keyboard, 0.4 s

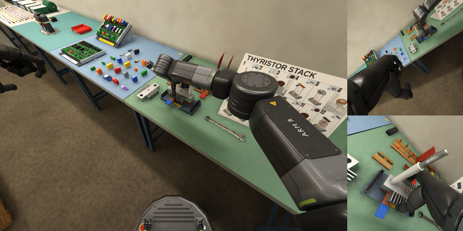R 33 480 533, 8 100 -5, 59 -1 81, 87, tips 15 0 125, 24 103 125, 7 100 126, -10 43 56, -22 42 50. L -398 245 301, 0 100 0, -57 0 -82, 30, tips 16 -16 107, 16 -78 108, 6 -44 74, -10 -40 66, -21 -39 59. Base. Head 0 48. Camera 562, 0 79 62, 100 0 0

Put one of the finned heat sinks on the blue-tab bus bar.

R> f7 x15
